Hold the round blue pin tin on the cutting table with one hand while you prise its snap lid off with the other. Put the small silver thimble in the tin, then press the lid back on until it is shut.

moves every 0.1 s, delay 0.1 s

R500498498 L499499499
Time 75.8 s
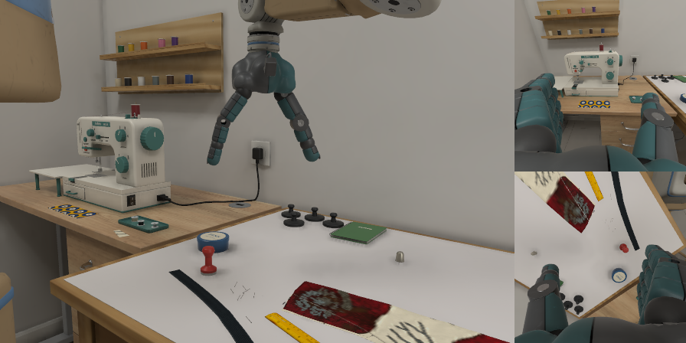C509 R500523449499600500400499492157t500404681i543593684m514593684r486593684l457593684e541461377 L318522505558508581581503441156t500597680i543407683m514407683r486407683l457407683e292509371

R497500502502503500500t500506500i500494500m500494500r500494500l500494500 L506500497501502501500
R493504507504507500500t500511500i500489500m500489500r500489500l500489500 L516503495502505504500
R489508512506511501500t500511500i500489500m500489500r500489500l500489500 L526507494503508506500
R488510515508514502500t500510499i500489500m500489500r500489500l500489500 L534509493503510507500
R487511516508516503500t500509499i500489500m500489500r500489500l500489500 L538510491503512508500
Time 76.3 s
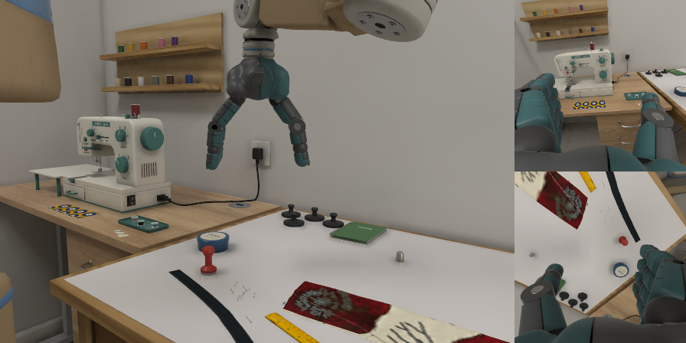C509 R497526453499600507400498504142t500414681i543582684m514582684r486582684l457582684e539468377 L326525504564510576575510435156t500597680i543407683m514407683r486407683l457407683e295510372

R487511516507516503500t500510499i500490499m500490499r500490499l500490499 L539510490504512508500
R487510516507516503500t500510499i500490499m500490499r500490499l500490499 L539511490503512508500
R487510515506517503500t500510500i500489500m500489500r500489500l500489500 L539510491503513508500
R487510515506517504500t500511500i500488500m500488500r500488500l500488500 L539509491503513507500
R487510515505516504500t500511500i500488500m500488500r500488500l500488500 L539510491503513507500
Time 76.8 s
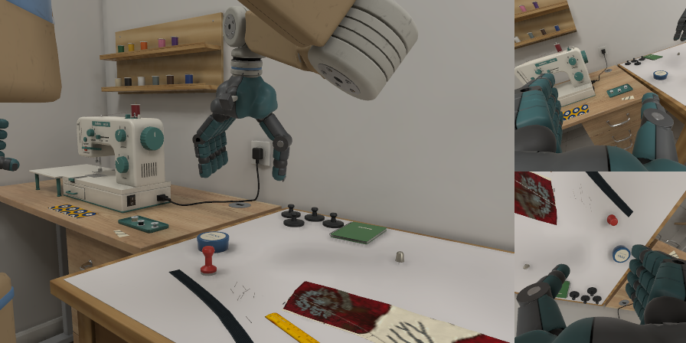C509 R491533463497598519407490534112t500427681i543565684m514565684r486565684l457565684e529484378 L348531499578515561557525421156t500597680i543407683m514407683r486407683l457407683e305514376

R487510514505516504500t500511500i500488500m500488500r500488500l500488500 L539510490503513506500
R487509514505517504500t500511500i500488500m500488500r500488500l500488500 L539510491503513506500
R488509515504517504500t500511500i500488500m500488500r500488500l500488500 L539510491502513506500
R488509515503517504500t500511500i500488500m500488500r500488500l500488500 L539509491502513506500
R487510515503517504500t500511500i500488500m500488500r500488500l500488500 L538510491501513505500
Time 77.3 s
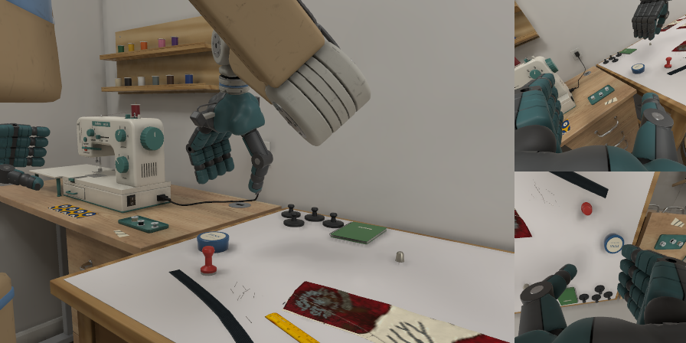C509 R484539473497596528425479563077t500443681i543546684m514546684r486546684l457546684e514500381 L372538494589523540531535412156t500597680i543407683m514407683r486407683l457407683e319516385

R487509514503517504500t500511500i500488500m500488500r500488500l500488500 L538510491501514505500
R487509515502517504500t500512500i500488500m500488500r500488500l500488500 L538509491501514505500
R487509515502517504500t500512500i500494500m500494500r500494500l500494500 L537508491500514505500
R487509515502517504500t500512500i500495500m500495500r500495500l500495500 L533508492499514505500
R488508514501516503500t500512500i500496500m500496500r500496500l500496500 L529506493499512504500
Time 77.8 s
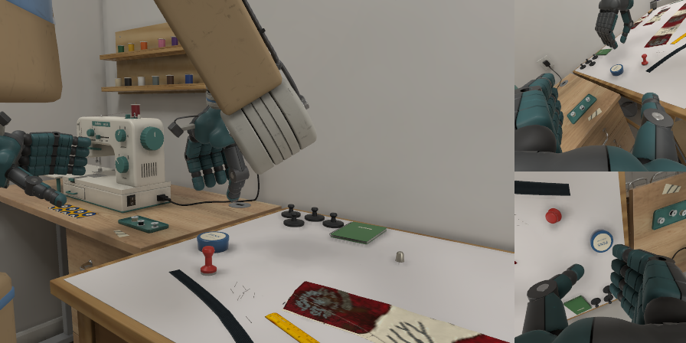C509 R478545481499595532449472581050t500456681i543532684m514532684r486532684l457532684e502508384 L391544489594530519507538408156t500597680i543407683m514407683r486407683l457407683e329514393

R488507513500514502500t500502499i500498500m500498500r500498500l500498500 L524505494499511503500
R490506511500512502500t500509498i500494499m500494499r500494499l500494499 L519504495499509503500
R492505509501510501500t500505500i500499500m500499500r500499500l500499500 L515502496499507503500
R493503507501508501500t500505500 L512501495499506502500
R495501503500505501500t500502500i500499500m500499500r500499500l500499500 L508499496499504501500
